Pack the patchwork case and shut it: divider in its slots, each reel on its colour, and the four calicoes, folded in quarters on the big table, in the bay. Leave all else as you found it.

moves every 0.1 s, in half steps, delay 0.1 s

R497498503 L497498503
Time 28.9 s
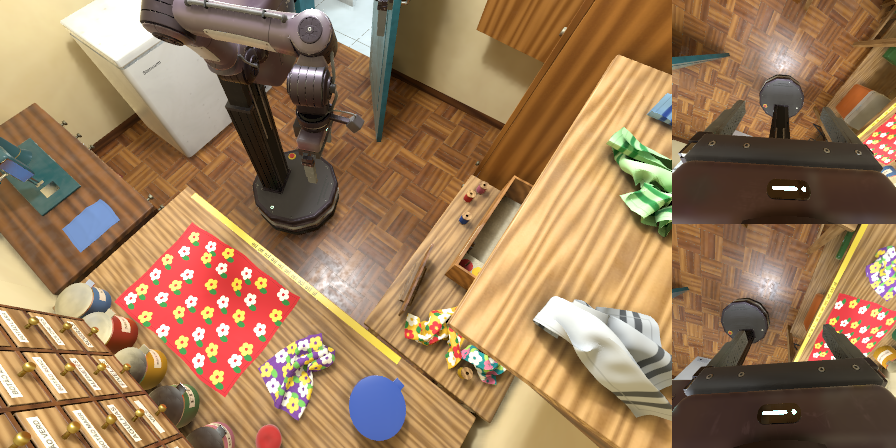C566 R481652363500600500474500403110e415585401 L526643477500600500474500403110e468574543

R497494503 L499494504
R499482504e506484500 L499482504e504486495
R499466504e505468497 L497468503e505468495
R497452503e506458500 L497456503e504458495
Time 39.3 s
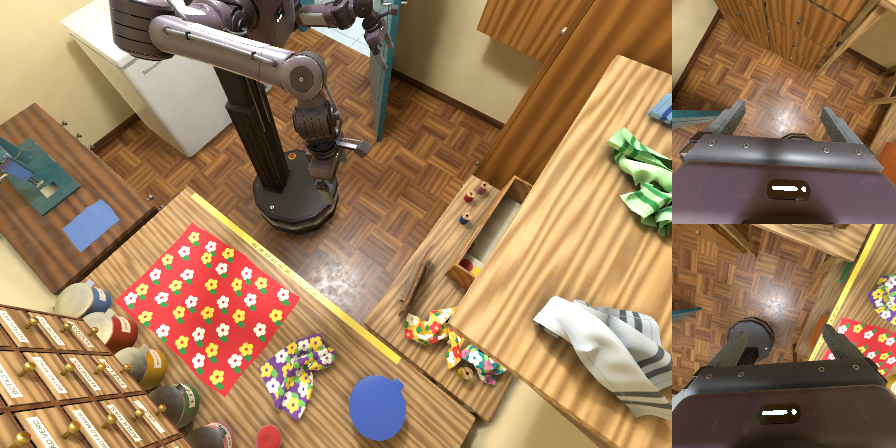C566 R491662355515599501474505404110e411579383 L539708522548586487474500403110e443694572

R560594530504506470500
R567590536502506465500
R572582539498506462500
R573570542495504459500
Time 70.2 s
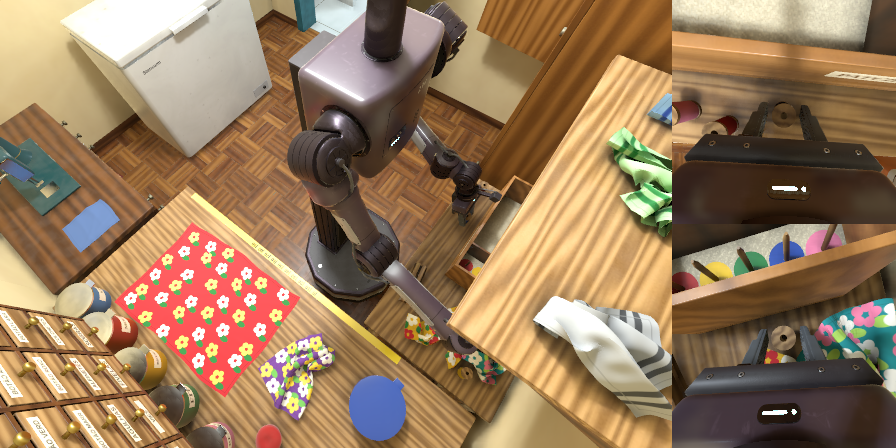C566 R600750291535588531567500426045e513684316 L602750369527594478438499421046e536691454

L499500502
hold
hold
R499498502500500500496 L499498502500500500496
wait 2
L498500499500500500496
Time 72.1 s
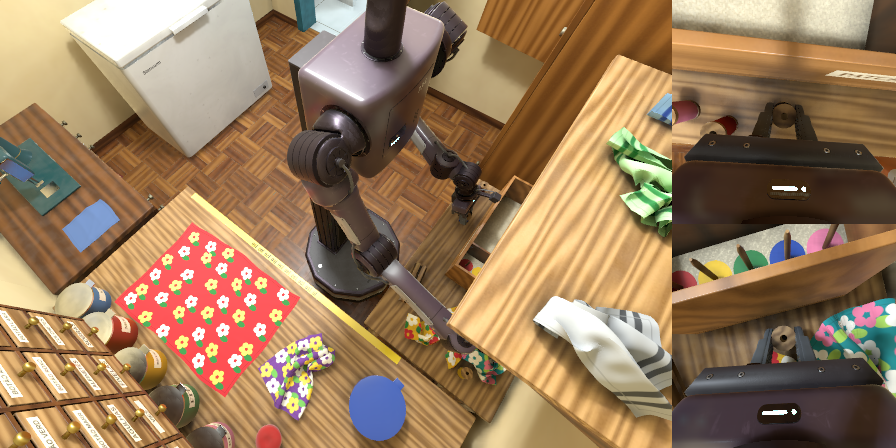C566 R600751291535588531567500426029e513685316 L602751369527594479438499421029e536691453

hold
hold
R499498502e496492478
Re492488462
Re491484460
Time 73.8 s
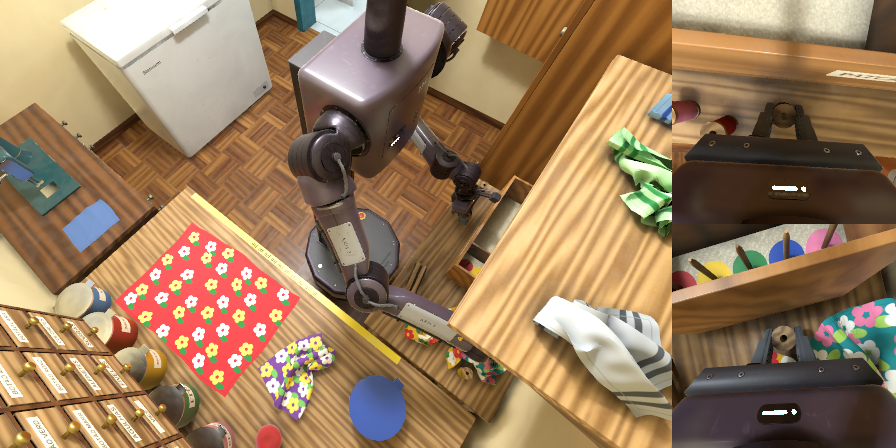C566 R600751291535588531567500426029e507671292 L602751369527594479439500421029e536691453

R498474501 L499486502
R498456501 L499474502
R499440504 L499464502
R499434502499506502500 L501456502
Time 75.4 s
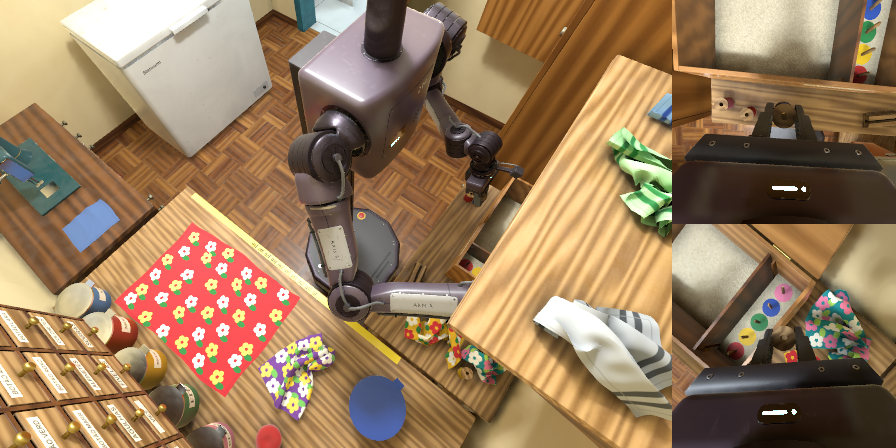C566 R604718295546588504508500400029e498669287 L603718370526594479438499421029e563689463

R511498526500532500500
R511498528500532500500
R509498526500532500500
R509498526498532499500
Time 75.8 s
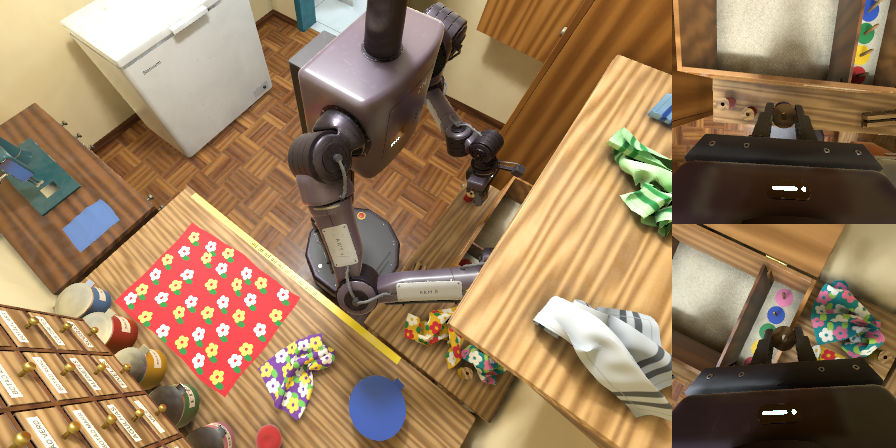C566 R607718301546589492483500401029e502672291 L603717370526594479438499421029e564689463

R511498526498532499500
R511496526500534500500
R509498526500534500500e534520541
R508504523500530500500
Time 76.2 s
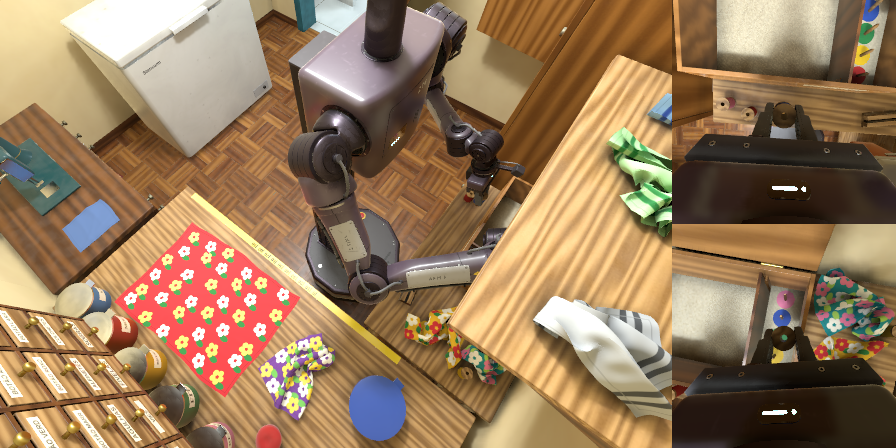C566 R610717307543588480458500409029e508675297 L603717370526594479439499421029e564689462

R505512520500528500500
R501520513500522500500
R498528506500512500500
R498532501501508498500
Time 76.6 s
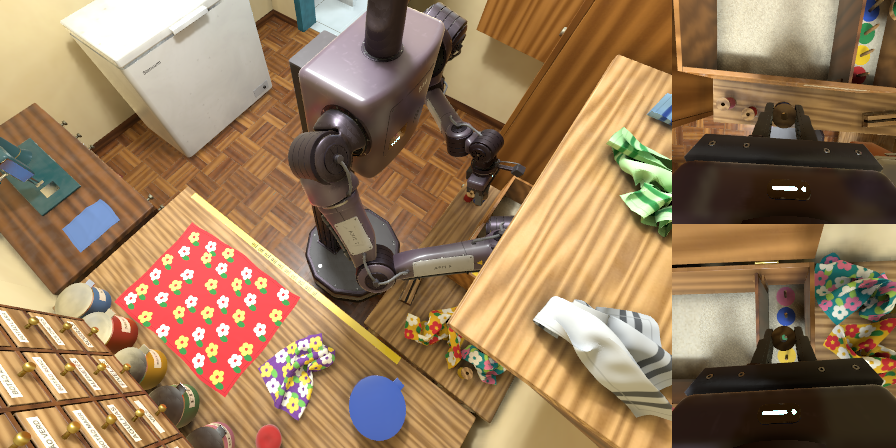C566 R611721310538589473442500418029e513679305 L603717370526594479438499421029e564689462

R498530499499506498500
R498522499
R498514499500502500500
R498508501
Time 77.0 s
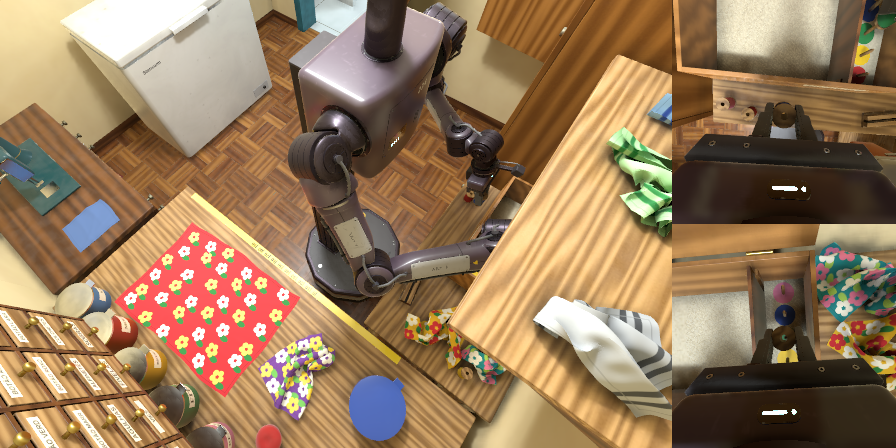C566 R611727310537588471439500421029e511678302 L603717370526594479438499421029e564689462

hold
hold
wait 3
R496500499 L496498499
hold
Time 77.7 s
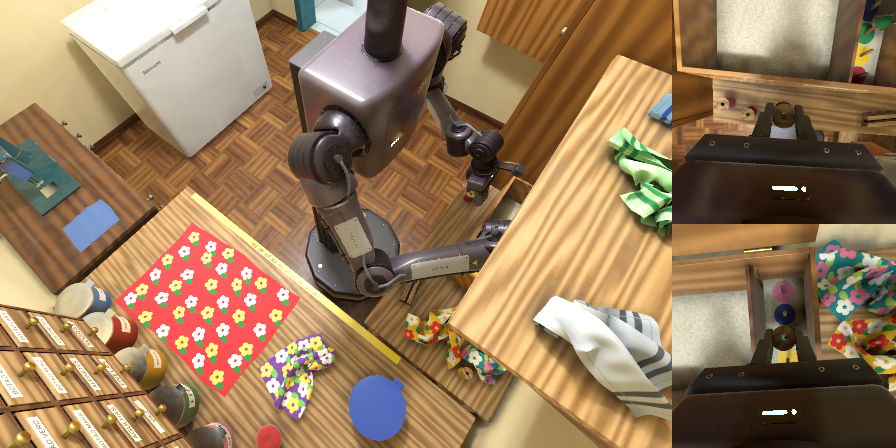C566 R611728310537588471439500421029e511678302 L603717370526594479439499421029e564689462

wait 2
R498500499
R496506499501502498500 L498500499
R496510499
R496510499
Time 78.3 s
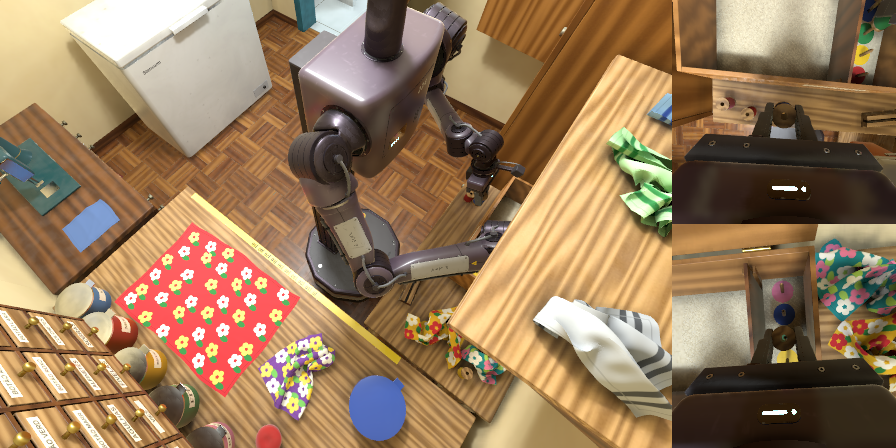C566 R611729310537588471438500421029e510678301 L603717370526594479438499421029e564689462

R498508499
R498508501
R498508501 L498498501
R498510501
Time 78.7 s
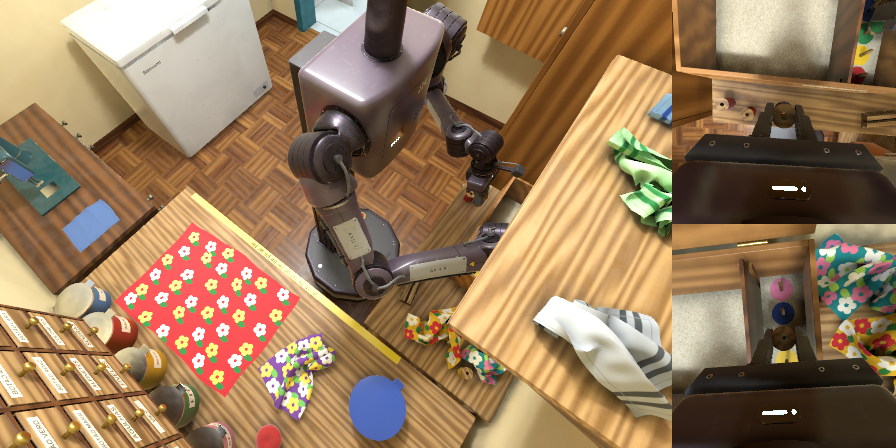C566 R611732310537588471438500422029e510677300 L603717370526594479438499421029e564689462

R498510501
R498508499
R498508499
R498510501
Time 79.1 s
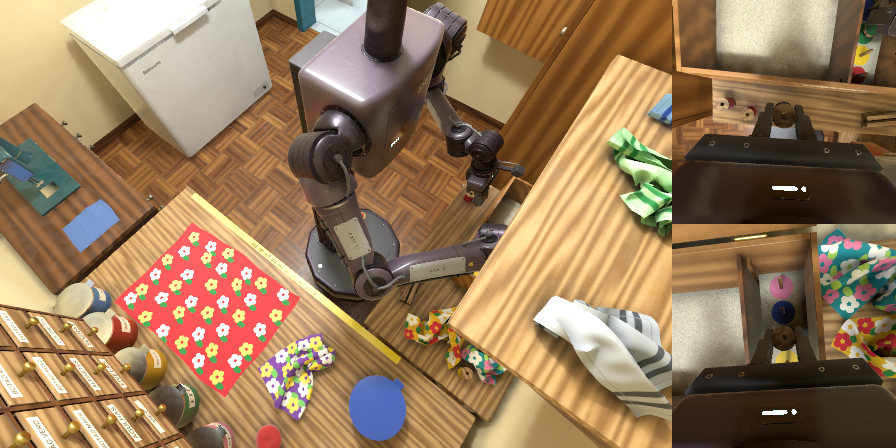C566 R611734310537588471438500422029e509677300 L603717370526594479438499421029e564689462

R498510501
R498510499
R498508499
R498508501
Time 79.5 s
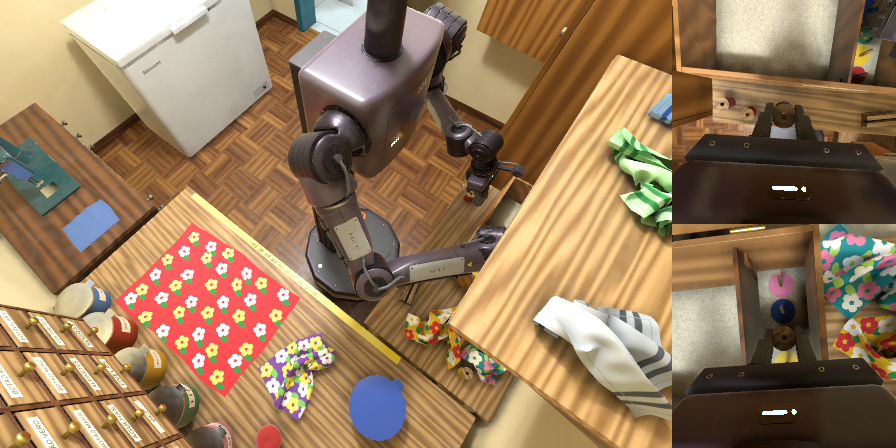C566 R611737310537588471438500422029e509677299 L603717370526594479438499421029e564689462

R498508501
R498506501
hold
hold
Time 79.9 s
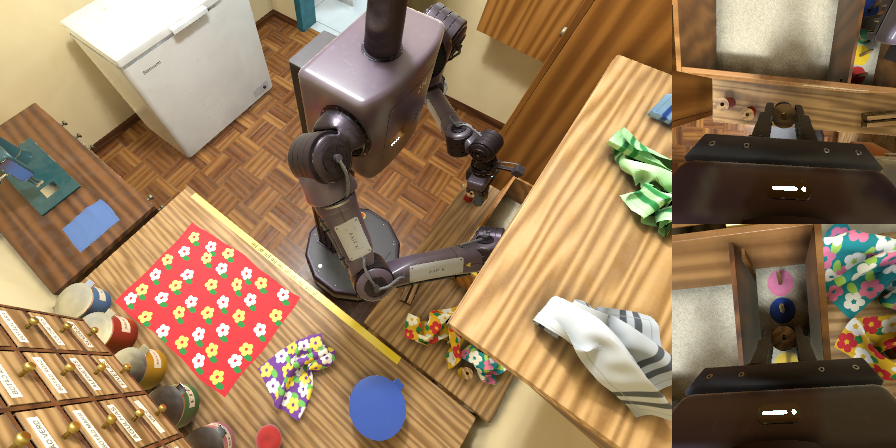C566 R611738310538588471438500422029e509677299 L602717370526594479438499421029e564689462

R498502501500500500510
R498502501500500500508
hold
hold
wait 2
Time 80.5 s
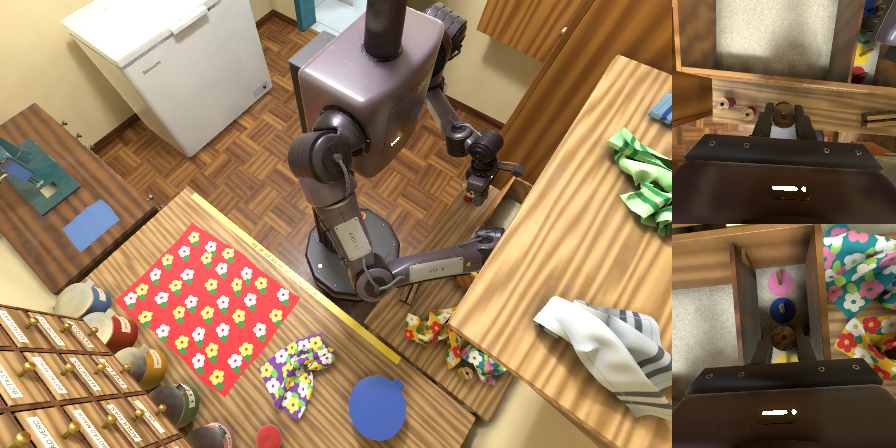C566 R611738310538588470438500422036e509676299 L603717370526594479438499421029e564689462

hold
hold
R498486499
R498472499e506498502 L496498501
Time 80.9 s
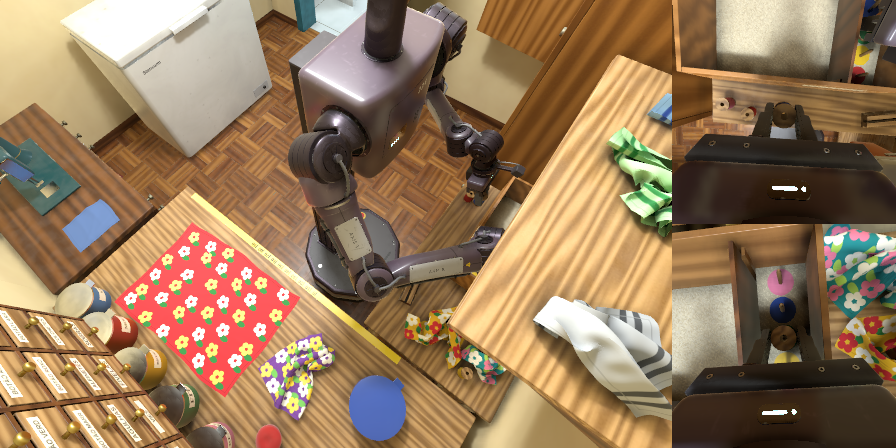C566 R611738310537588471438500422037e509677299 L603717370526594479438499421029e564689462

R498460501e509500507
R498450501e509504513
R496444499501500502500e511508520
R493442494e514510525
